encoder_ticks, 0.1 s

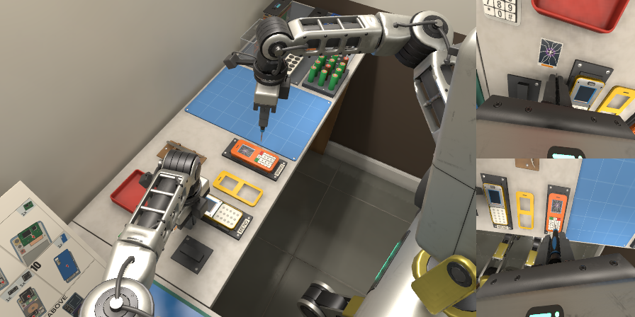R joints 117 37 -107 89 -69 90 17, 478 -181 167, 0 0 -100, 53 -85 0, 16. L joints 95 21 -104 85 96 -79 -107, 481 73 14, -1 1 -100, 19 -98 -1, 4. Torso joints 304. Base. Camera 160 307 759, 38 -48 -79, -76 -65 3
3381,2467,829,3060,1267,3076,2243,16,3128,2289,867,3012,3140,1146,835,4,304,0,0,2048

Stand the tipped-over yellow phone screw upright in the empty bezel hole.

3381,2467,829,3060,1267,3076,2243,0,3128,2289,867,3013,3139,1146,836,6,304,0,0,2048
